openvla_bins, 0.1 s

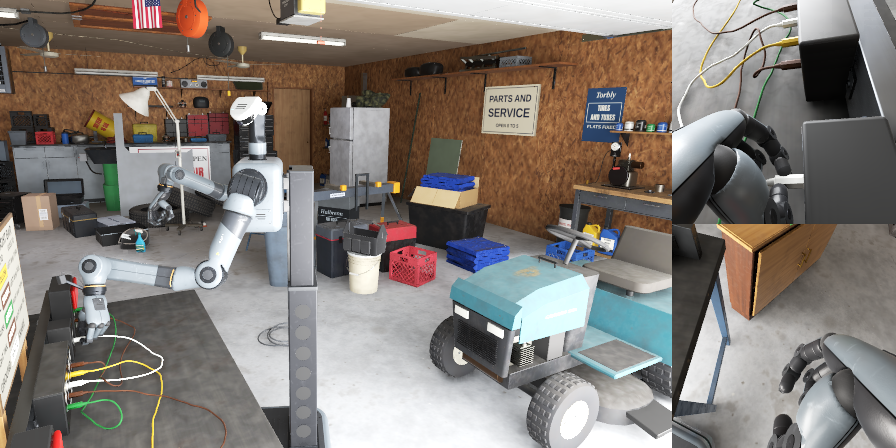R -736 -4 1979, 42 91 4, -91 42 2, 11, tips 17 27 107, 26 65 109, 6 44 75, -13 40 67. L -759 349 1382, -45 87 19, -73 -49 49, 0, tips 13 -36 107, 25 -56 110, 6 -45 64, -14 -43 57. Base. Camera 1597, 1 -97 -24

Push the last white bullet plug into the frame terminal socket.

128 128 128 128 128 128 28 128 128 128 128 128 128 128 128 128 128 128 128 127 127 128 128 128 128 1 128 128 128 128 128 128 128 128 128 128 128 128 128 128 128
